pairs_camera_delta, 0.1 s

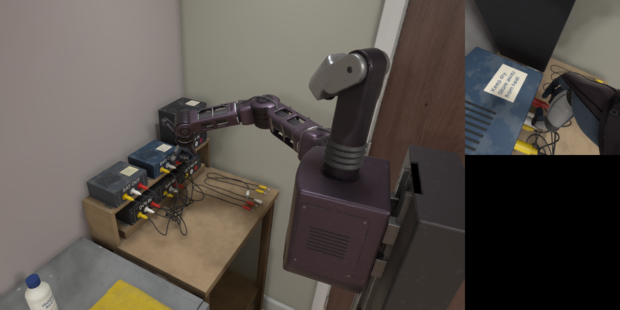R -202 29 1218, -51 79 33, 50 -3 86, 12, tips 14 22 91, 14 56 91, 6 36 58, -9 34 51, -18 34 46. Base. Camera 1619, 3 -86 -51

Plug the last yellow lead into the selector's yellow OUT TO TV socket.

position x=+18 y=-9 z=-7 rotation rx=+0.1 ry=-4.7 rz=-2.9 grip=-1 thumb thumb_x=+0 thumb_y=+1 thumb_z=+0 index index_x=+0 index_y=+0 index_z=+1 middle middle_x=+0 middle_y=+0 middle_z=+4 ring ring_x=+1 ring_y=-1 ring_z=+3 little little_x=+0 little_y=-1 little_z=+1 | base forward=+0 left=+0 turn_left=+0.0
